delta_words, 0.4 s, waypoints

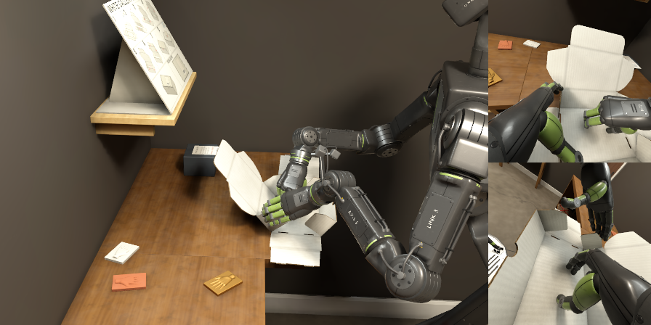R 173 776 1359, -1 100 0, -41 0 -91, 52, tips 16 13 124, 24 82 125, 6 77 125, -10 42 60, -21 41 55. L 158 707 1256, 9 68 72, 98 -21 7, 96, tips 15 36 107, 21 -130 107, 4 -130 108, -13 -131 105, -30 -123 86. Base. Camera 1593, 1 42 91, 100 -3 0

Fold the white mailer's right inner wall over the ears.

R right 3 down 13 away 1 tipaway 0 close 15t499508500i500497500m500499500r499501498l500500499 L right 23 down 6 near 1 cw 1 tipleft 1t500500500i500500500m500500500r500500500l500498497 B500500500
